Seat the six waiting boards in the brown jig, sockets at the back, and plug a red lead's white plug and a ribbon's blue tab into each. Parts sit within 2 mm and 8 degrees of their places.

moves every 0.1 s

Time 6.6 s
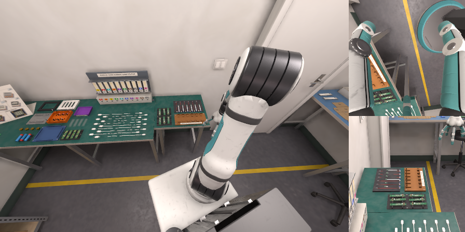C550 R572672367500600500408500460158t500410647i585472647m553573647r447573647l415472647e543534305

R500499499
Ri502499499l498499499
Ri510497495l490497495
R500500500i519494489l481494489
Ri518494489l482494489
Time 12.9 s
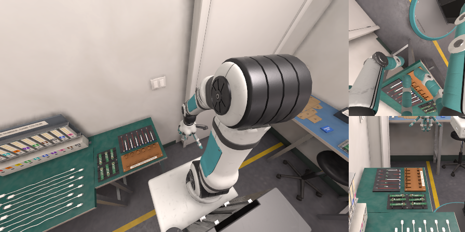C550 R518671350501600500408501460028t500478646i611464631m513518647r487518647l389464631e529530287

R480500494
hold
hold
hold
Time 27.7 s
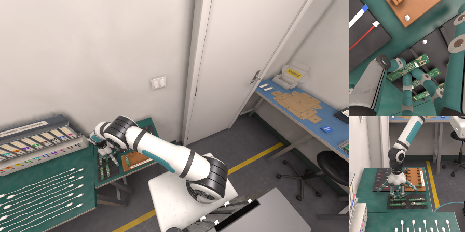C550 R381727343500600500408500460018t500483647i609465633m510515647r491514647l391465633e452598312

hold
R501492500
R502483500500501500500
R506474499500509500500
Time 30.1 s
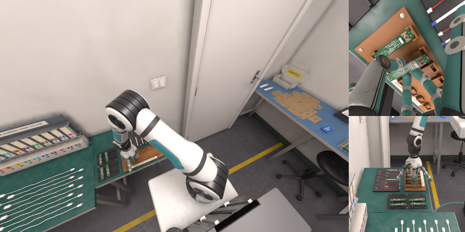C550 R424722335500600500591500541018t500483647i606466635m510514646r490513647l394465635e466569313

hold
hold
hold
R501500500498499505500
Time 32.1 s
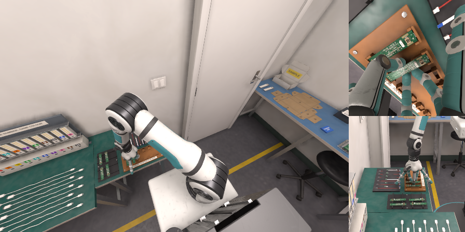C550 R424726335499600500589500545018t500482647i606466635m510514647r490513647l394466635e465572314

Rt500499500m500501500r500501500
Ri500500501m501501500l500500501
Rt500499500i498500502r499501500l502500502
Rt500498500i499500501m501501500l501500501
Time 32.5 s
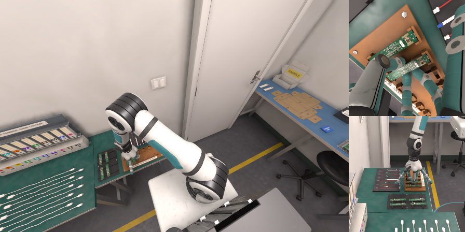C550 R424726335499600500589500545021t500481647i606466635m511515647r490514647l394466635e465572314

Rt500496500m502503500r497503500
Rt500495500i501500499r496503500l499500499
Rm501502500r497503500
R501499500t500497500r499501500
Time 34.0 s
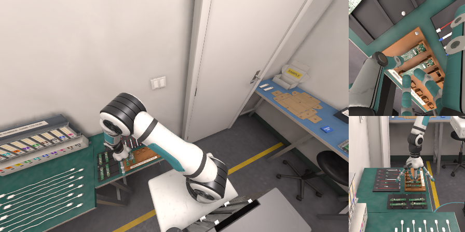C550 R412715329500600500590500544028t500478647i607466635m512518647r487518647l393465635e465567308

R448497471i504499496m501500500l496499496
R447500470500501500500
R447499470500502500500i504498496l496498496
R448499470
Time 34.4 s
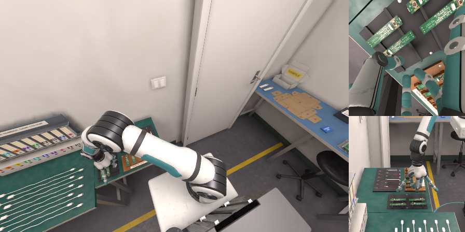C550 R388715316501600500591499542029t500478647i606465635m513518647r487518647l394465635e456576299

R454503473500501501500
R467513481
R481516489
R493509496
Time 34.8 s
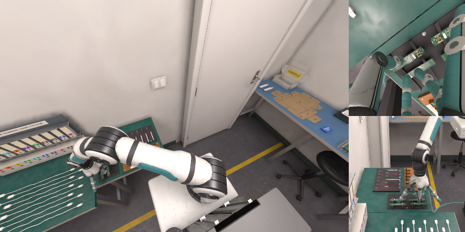C550 R375721309500600500591499541029t500478647i607465635m513518647r487518647l393465635e450589294

R500501499
R502499500
hold
hold
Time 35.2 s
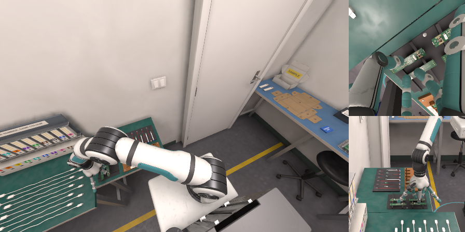C550 R375721309500600500591500541029t500478647i607465635m513518647r487518647l393465635e449589294

R501508500
R502516500
R502515500
R501508500
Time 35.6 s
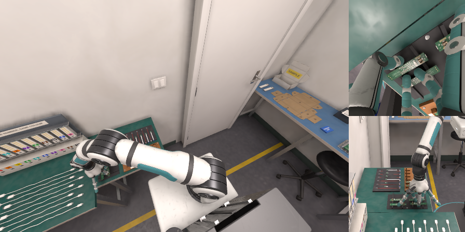C550 R375727309500600500591500541029t500478647i607465635m513518647r487518647l393465635e448593294

R502504499
hold
Rt500502500i506498494m499499500r501499500l494498494
Rt500505500m497496500r502497500
hold
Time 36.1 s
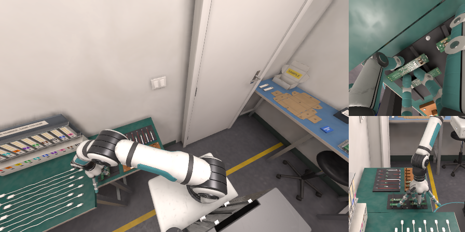C550 R375727309500600500591500541026t500479647i607465634m513517647r488517646l393465634e448594294

Rt500505500m497496500r502496500
Rt500505500m497496500r502496500
Rt500500499m499500500r501498500
Rt500504498i504499497m498497498r501498499l496499497
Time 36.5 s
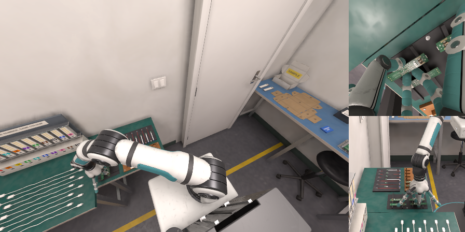C550 R375727309500600500591500541019t500482647i608464633m510514647r490514647l392464633e448594294

Ri501500499r501498498l499500499
R501500500t500505498i500501500l501501500
Ri498501502l503501502
Ri495502504m499497499r501497499l506502504
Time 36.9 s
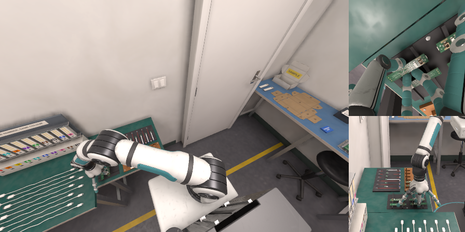C550 R375727309500600500591500541018t500483647i609465633m509514647r490514646l392465633e448594295

hold
Ri498500502
R502499499i498501502l502501502
R502493499
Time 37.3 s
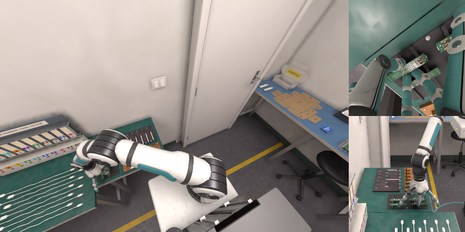C550 R375727309500600500591500541018t500483647i605466636m510514647r490514647l397467637e448594294

R503485500i500500499
R508474503
R516469508
R532478516i504499497m500496498l501500501
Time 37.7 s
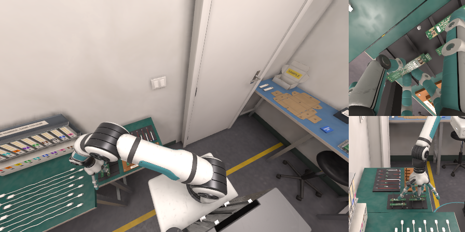C550 R380717312499600501591501541018t500483647i602467639m510514647r490514647l398467638e451585295

R547492524
R553498527
R553498527
R553499527
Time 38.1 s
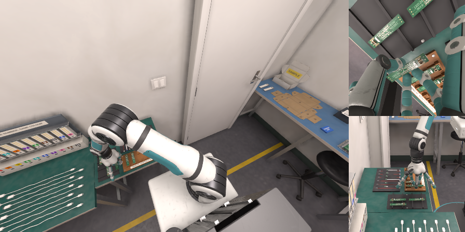C550 R403716323499600500591501541018t500483647i606466636m510513646r490514647l399467638e460572302

R553499527500501499500
R553498527
R552499526
R548503524
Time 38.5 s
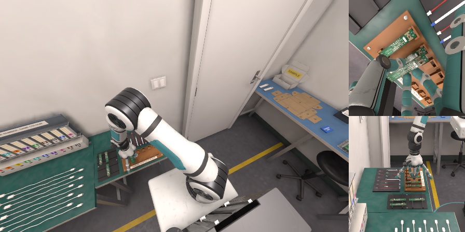C550 R425716335500600500592500540018t500483647i606466635m510513646r490514647l399467638e468565311

R540508520
R523515511
R509520503
R501513500500500500500
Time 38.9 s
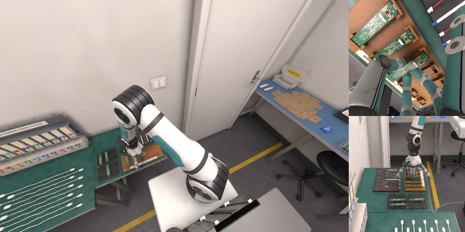C550 R434723339500600500591500540018t500483647i606466635m510513646r490514647l399467639e470567317

hold
hold
hold
R502500499499501504500
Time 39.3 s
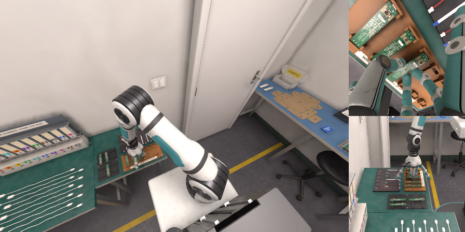C550 R433723340499600500592501540018t500483647i606466635m510513646r490514647l399467639e470568317

R502501500497502508500
R502501500496502509500
R502501501497501508500
R502502501
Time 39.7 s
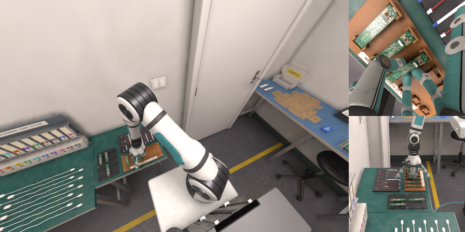C550 R434724340488599495592513538018t500483647i606466635m510513646r490514647l399467639e472567320

R501502500
R501501500
R502500499500500499500
R502499499501500495500
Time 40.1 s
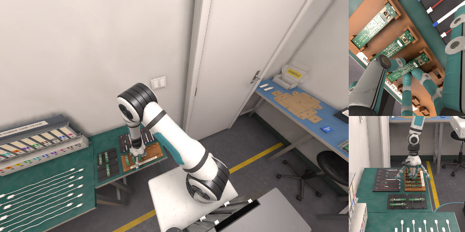C550 R434725340489599495592512538018t500483647i606466635m510513646r490514646l399467639e472568321

R500500498503500492500
R500500498504500491500
R500500500503500493500m499498499r500496498
R501500500
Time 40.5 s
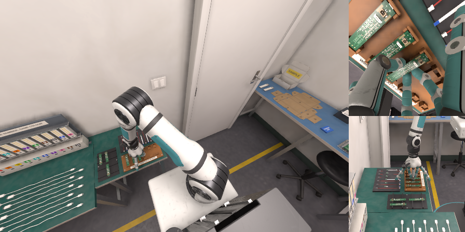C550 R434726340500600500592500538018t500483647i606466635m511513647r490514646l399467639e469570318

R501500500
hold
hold
Rt500503499r500498500
Rt500501500m500499500r500499500
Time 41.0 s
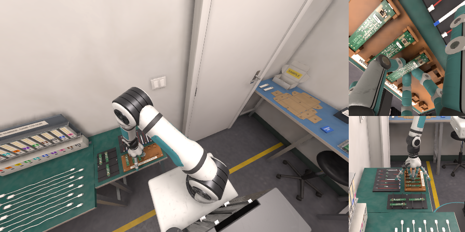C550 R434726340500600500592500538018t500483647i606466635m510514646r490514646l399467639e469570318

Rt500499500m500501500r500500499
Rm501501500r500500499
Rt500499500r499501500
Rt500498500m501501500r499501500
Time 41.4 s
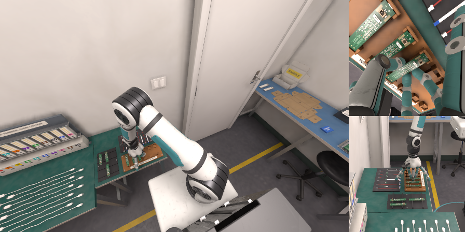C550 R434726340500600500592500538021t500481647i606466635m511515647r490515646l399467639e469570318

Rt500496500m502503500r498503500
Rt500495500
Rr499501500
hold
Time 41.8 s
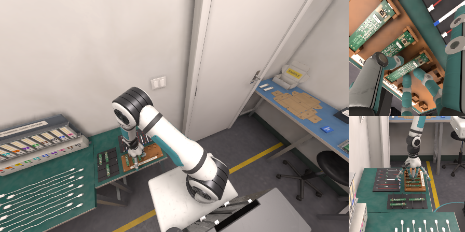C550 R434726340500600500593500538027t500478647i606466635m513517647r488517646l399467639e469570318

hold
hold
R501488499
R499476498
R484474491t500501500i503499497l495498496
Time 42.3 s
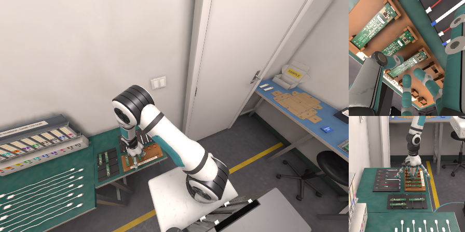C550 R433721339500600500593500538028t500476647i606466635m513517647r488517646l399467639e471566316

R468479482501499500500i505498496r499501501l492497494
R454488476501498500500i504498497l491497493
R447496473500497500500t500501500i507497494l494498494
R446499471499497500500i504498496
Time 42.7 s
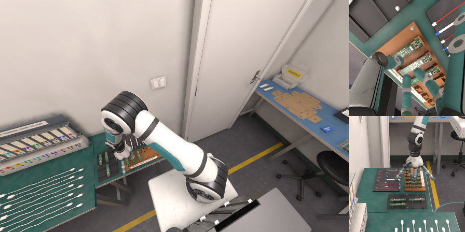C550 R414715330500600501591499541028t500478647i610464632m513517647r487518647l390464631e465567307

R446499471499498501500i503499497l497499497
R446499471500498501500l498499498
R448501472500497501500i503499497
R461510479l496499496
